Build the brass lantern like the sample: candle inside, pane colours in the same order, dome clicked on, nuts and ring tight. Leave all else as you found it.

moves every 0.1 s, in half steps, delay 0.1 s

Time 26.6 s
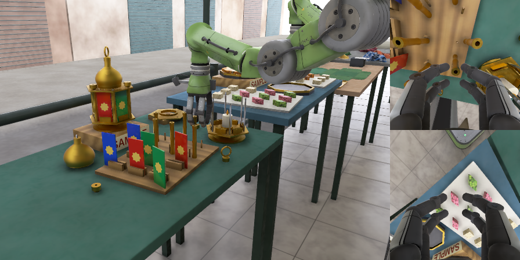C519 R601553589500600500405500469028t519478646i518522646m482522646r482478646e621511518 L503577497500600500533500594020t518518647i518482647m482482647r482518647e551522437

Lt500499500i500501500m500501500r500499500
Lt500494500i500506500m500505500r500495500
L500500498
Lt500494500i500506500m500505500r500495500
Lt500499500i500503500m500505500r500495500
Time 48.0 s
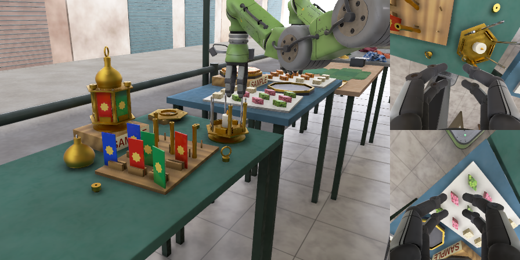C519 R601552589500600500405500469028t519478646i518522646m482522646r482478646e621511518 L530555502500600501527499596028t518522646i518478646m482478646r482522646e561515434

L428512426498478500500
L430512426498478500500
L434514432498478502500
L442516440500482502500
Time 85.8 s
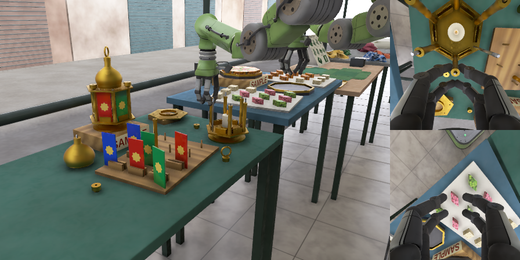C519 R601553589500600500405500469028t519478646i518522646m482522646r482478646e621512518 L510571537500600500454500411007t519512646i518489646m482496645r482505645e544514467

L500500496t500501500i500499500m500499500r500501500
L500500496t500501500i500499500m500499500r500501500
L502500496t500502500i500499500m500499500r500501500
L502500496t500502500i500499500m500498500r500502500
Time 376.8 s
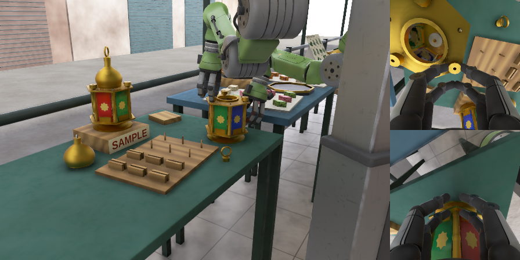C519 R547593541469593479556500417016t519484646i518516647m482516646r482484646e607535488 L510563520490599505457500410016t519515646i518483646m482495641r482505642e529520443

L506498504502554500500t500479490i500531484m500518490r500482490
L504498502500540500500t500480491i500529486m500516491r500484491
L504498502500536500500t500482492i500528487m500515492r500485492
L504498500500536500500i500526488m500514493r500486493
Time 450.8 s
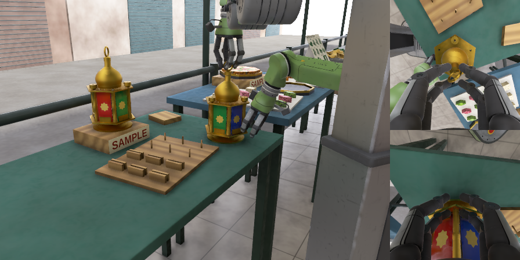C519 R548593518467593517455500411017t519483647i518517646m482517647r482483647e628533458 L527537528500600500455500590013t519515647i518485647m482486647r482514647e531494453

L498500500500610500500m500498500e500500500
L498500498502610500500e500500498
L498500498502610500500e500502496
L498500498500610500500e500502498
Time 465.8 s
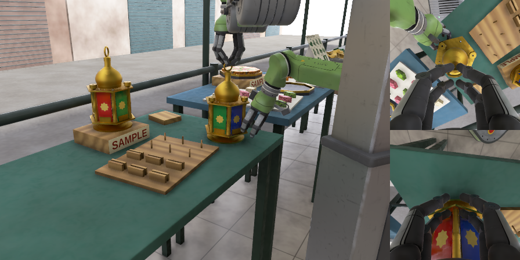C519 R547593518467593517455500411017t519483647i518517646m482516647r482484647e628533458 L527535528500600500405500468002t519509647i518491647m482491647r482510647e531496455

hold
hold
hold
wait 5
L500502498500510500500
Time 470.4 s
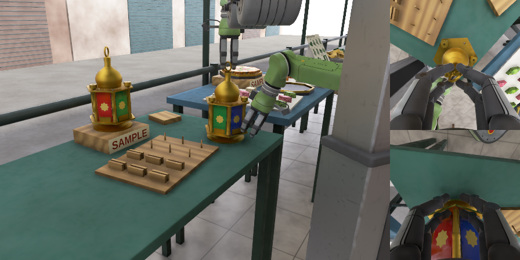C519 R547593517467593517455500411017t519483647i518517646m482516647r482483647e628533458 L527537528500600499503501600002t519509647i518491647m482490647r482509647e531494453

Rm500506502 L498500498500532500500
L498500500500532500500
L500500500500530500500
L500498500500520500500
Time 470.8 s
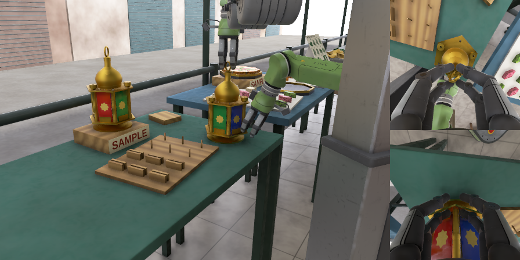C519 R547593518467593517455500411017t519483647i518517646m482516647r482483647e628533458 L527538528500600500526500597002t518509646i518491647m482491646r482509647e531494453

Lt499501501
hold
Lm500497501
Rr500496502 L498500500500502500500
Re498498502 L498500500500516500500t499502501e500510502
L498500500500528500500
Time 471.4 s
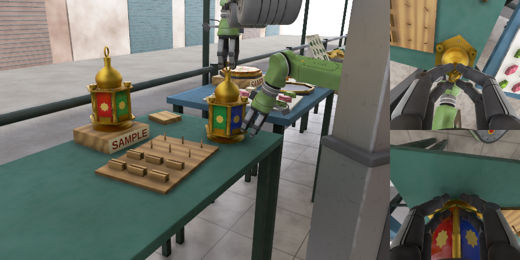C519 R547593518467593517455500411017t519483647i518517646m482517647r482483647e628533458 L527537528500600500532500595002t519509646i518491647m482491647r482509647e531493453

L500500500500522500500
hold
Lm500497501
Lt499503502
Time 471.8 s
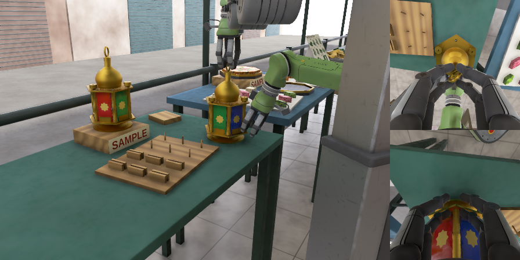C519 R548593518467593517455500411017t519483647i518517646m482517647r482484647e628533458 L527537528500600500544500590002t519508646i518491647m482491646r482509647e531494454

L498500500500504500500
L498500500500518500500
Rr500495501 L498500498500528500500m500496501
L498500498500522500500t498504501
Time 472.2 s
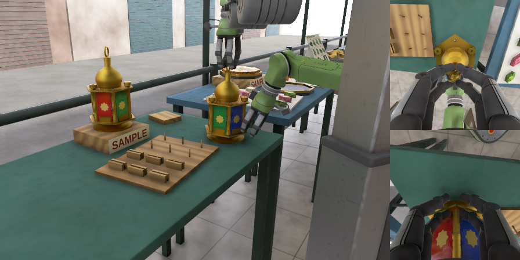C519 R548593518467593517455500411017t519483647i518517646m482517647r482484647e628533458 L527537528500600500550500586001t519508647i518491647m482491646r482509647e531494453

hold
L500502500
Lt498504501
L500502500500504500500m500494502
Rr500496502 L500502500500510500500e500506498
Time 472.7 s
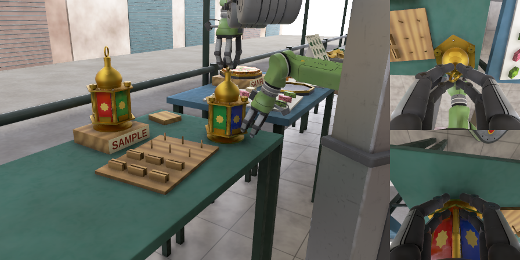C519 R547593517467593517455500411017t519483647i518517646m482516646r482483646e628533458 L527537528500600500555500583002t519509647i518491647m482492646r482509647e531493453

L500500500500516500500e500508498
Lm500493503
Lt497505502
Lm500492503
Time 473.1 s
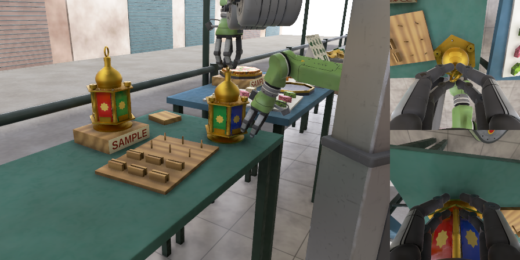C519 R547593518467593517455500411017t519483647i518517646m482517646r482483647e628534458 L527537527500600500561500579002t519509646i518491647m482493645r482509647e531494453

Lt496505502m500491503
L500502502500504500500
L500502500500512500500
L500502500502516500500t496506502m500490504
L500502500502514500500
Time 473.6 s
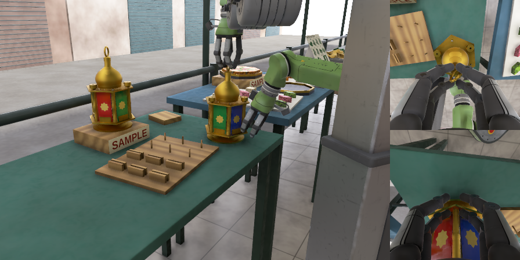C519 R547593517467593517455500411017t519483647i518517646m482517646r482483647e628534458 L527537528500600500563500578001t519508646i518491647m482493646r482509647e531494454

L500502500500508500500t496507502
Lt495508502m500490503
Lm500489503
R504512496t500497500i500503500m500509502r500493502 L500502500500496500500t495510502i500498500m500487503r500502500
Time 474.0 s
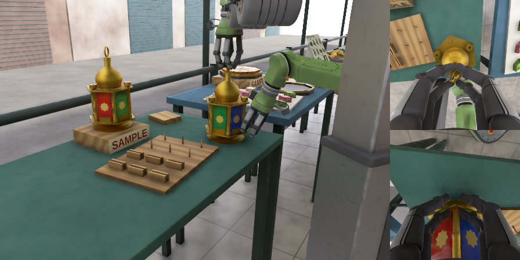C519 R547593517467593517455500411017t519483647i518517646m482517646r482483647e628534458 L527537528500600500566500575001t519508646i518491647m482492646r482509647e531494453

R510506492t500492500i500508500m500516502r500486501 L500502500500456500500t495517502i500492500m500480503r500508500
R518498488t500486500i500514500m500523501r500478501 L500498500500420500500t495525501i500487500m500472502r500513500
R530480484t500483500i500517500m500529499r500477499 L500490500500436500500t497531500i500483500m500466500r500517500
R538460480t500482500i500519500m500519498r500484499 L502480500500474500500t501524498i500481500m500478498r500518500
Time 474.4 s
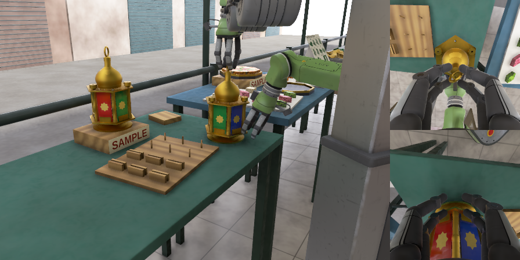C519 R549593516468593517455500411031t519476647i518523647m482529648r482472648e629533457 L527537528500600500540500592020t515521647i518485647m482478648r482516647e531496453

R548448474t500483500i500519500m500512499r500487499 L500466496t503511499i500481500m500490498r500519500
R550442472t500487500i500514500 L490456494t503507500i500481500m500493499r500519500
R534442480m500502500 L464464490t502506501i500484500m500494500r500517500e488480504
R512442494498500498500e504492494 L436478488e480490502
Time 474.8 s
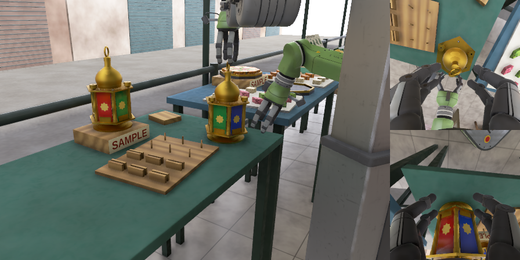C519 R559583512468593517455500411074t519455647i518545647m482548647r482454647e636531450 L526531528500600500529500596064t517543646i518463647m482457647r482537647e531492454

R496430502494500492500e472502526 L414490488t501503500
R494416504490500482500 L404498486
R494404504488498476500 L404504486
R494400502486498474500 L412508486
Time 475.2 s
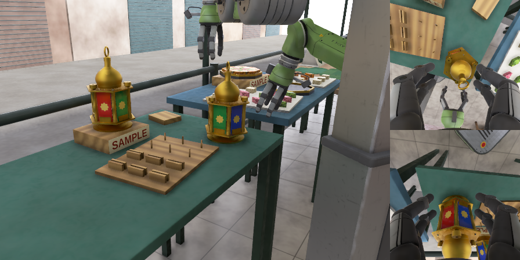C519 R560568511473595513455500411080t519452647i518548647m482549647r482452647e632531454 L510528525500600500530500596079t518548646i518453647m482453647r482548647e525490454

R494414498488500478500 L436518486
R494430498490502484500 L462526490
R498442498492500486500 L476532492
R500442500492500486500 L486538496
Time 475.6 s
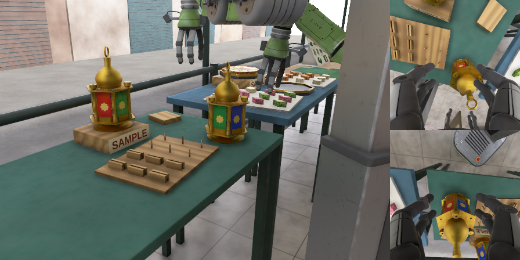C519 R559550512488599505455499411080t519452647i518548647m482549647r482452647e620524465 L495532523500600500530500596079t519548646i518453647m482453647r482548647e521492454

R500438500492500484500 L492546496
R498442502494500486500 L498542498
R496454502496500490500 L500534498
R498474500 L502518500
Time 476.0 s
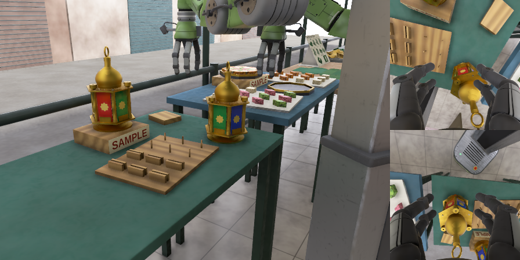C519 R560538512499600500455499411080t519452647i518548647m482549647r482452647e616504467 L493541522500600500530500595079t519548646i518453647m482453647r482548647e520497453

L502506498
hold
R502498498
hold
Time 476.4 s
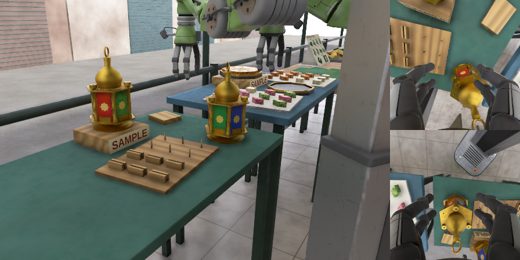C519 R559535512501600499455500411080t519452647i518548647m482549647r482452647e615499468 L493543523500600500530500595079t519548646i518453647m482453647r482548647e520499453

hold
hold
L502498498
hold
hold
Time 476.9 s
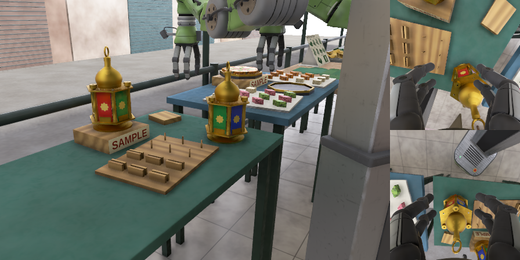C519 R559535512501600499455500411080t519452647i518548647m482549647r482452647e615499468 L493543523500600500530500595079t519548646i518453647m482453647r482548647e520499453

hold
hold
hold
hold
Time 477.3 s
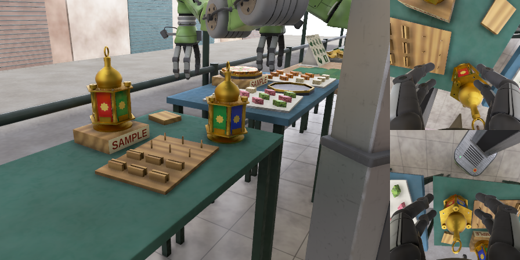C519 R559535512501600499455500411080t519452647i518548647m482549647r482452647e616499468 L493543522500600500530500595079t519548646i518453647m482453647r482548647e521499453

hold
hold
hold
hold
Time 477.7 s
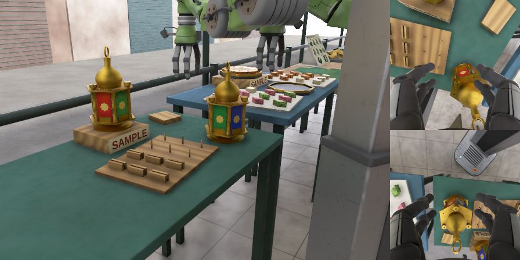C519 R559535512501600499455500411080t519452647i518548647m482549647r482452647e615499468 L493543522500600500530500595079t519548646i518453647m482453647r482548647e521499453

done
